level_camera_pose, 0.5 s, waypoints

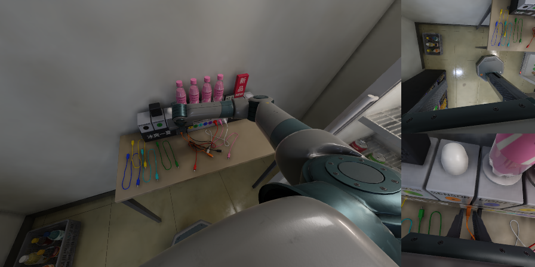R -120 629 547, -12 91 39, 95 0 31, 27. L -582 180 23, 8 99 -9, 88 -3 47, 128. Base. Head -27 50. Camera 685, 0 76 64, 100 0 0
R470657387488591539595500531027 L354545256508599491588497547128 B500500500 E500500

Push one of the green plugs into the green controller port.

R470653384488591539595500531027
